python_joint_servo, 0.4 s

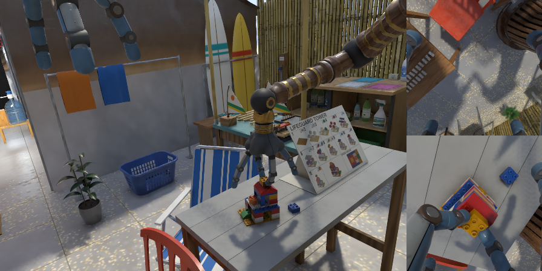R joints 46 65 -116 114 55 -79 -76, 512 -122 150, 1 -1 -100, -90 44 -1, 25, tips 0 -22 178, 116 0 177, 0 22 179, -116 0 177. L joints -27 107 70 135 -116 -92 -21, 368 479 633, 0 0 -100, 0 -100 0, 195, tips 0 110 179, 110 0 179, 0 -110 179, -110 0 179. Torso joints 585. Base. Camera -65 572 642, 75 -57 -33, -63 -77 -10
right.servo_j([0.799, 1.140, -2.032, 1.990, 0.964, -1.381, -1.323])
right.gripper.move(0.025)
right.move_thumb(0.000, -0.022, 0.178)
right.move_index(0.116, 0.000, 0.177)
right.move_middle(0.000, 0.022, 0.179)
right.move_ring(-0.116, 0.000, 0.177)
left.servo_j([-0.472, 1.861, 1.213, 2.355, -2.021, -1.609, -0.374])
left.gripper.move(0.195)
left.move_thumb(0.000, 0.110, 0.179)
left.move_index(0.110, 0.000, 0.179)
left.move_middle(0.000, -0.110, 0.179)
left.move_ring(-0.110, 0.000, 0.179)
torso.move(0.585)
base.move(0.000, 0.000, 0.000)

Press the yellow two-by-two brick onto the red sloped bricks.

right.servo_j([0.796, 1.129, -2.043, 1.968, 0.953, -1.366, -1.331])
right.gripper.move(0.010)
right.move_thumb(0.000, 0.001, 0.164)
right.move_middle(0.000, -0.011, 0.157)
left.servo_j([-0.473, 1.860, 1.215, 2.353, -2.020, -1.610, -0.371])
